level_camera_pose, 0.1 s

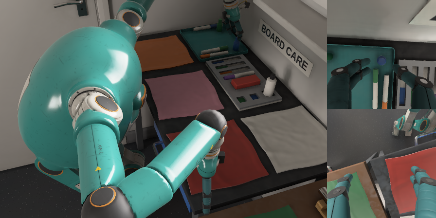R 100 752 505, -1 100 0, -6 0 100, 126, tips 0 -75 146, 12 74 147, -12 74 147. L 318 735 1287, 28 96 8, 30 -1 -95, 48, tips 0 33 145, 12 -32 147, -12 -32 146. Base. Camera 1622, -1 68 73, 100 1 0
R525688376499600500494500600126t500500500i500500500m500500500 L580684572528596508530499405048t500500500i500500500m500500500 B500500500

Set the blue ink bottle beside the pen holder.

L582685573528596508530499405048i500499500m500499500
